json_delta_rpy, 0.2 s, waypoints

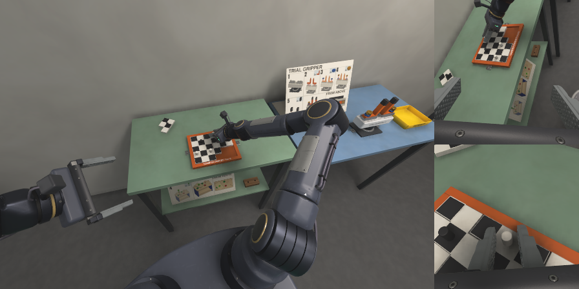R 624 -264 836, 70 34 -63, 44 -90 0, 25. L 334 114 1115, 36 -72 -59, -90 -9 -43, 110. Camera 42 -31 1527, 57 -25 -78, -40 -92 0

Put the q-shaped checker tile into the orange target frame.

{"right": {"position": {"x": -2.5, "y": -0.9, "z": 17.8}}, "left": {"position": {"x": -0.1, "y": 0.2, "z": 0.1}, "rotation": {"roll": 0.0, "pitch": -0.1, "yaw": 0.0}}}
